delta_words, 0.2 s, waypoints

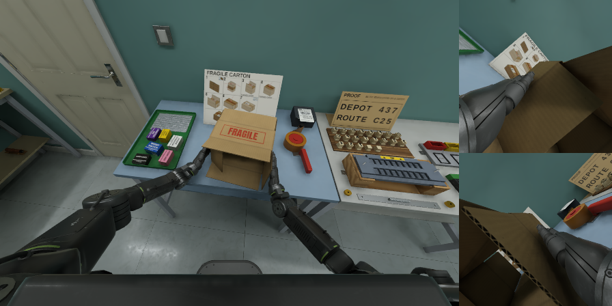R 130 590 396, -79 -4 61, 61 -8 79, 24, tips 47 87 62, 22 120 81, 4 129 86, -15 122 82, -34 103 71. L -56 589 449, 99 -3 11, 11 8 -99, 25, tips 47 -87 63, 22 -120 81, 4 -129 85, -15 -121 84, -34 -104 70. Base. Head 0 52. Camera 1529, 0 79 61, 100 0 0

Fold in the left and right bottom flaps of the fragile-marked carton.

R left 15 up 41 away 4 tipnear 8 ccw 1 tipleft 2 close 1t500500500i500501500m500500500r500500500l500500500 L right 4 up 40 near 6 tipnear 8 ccw 2 tipleft 2 close 1t500500501i501500501m500500500r500499498l500500500 B499500500 E501500
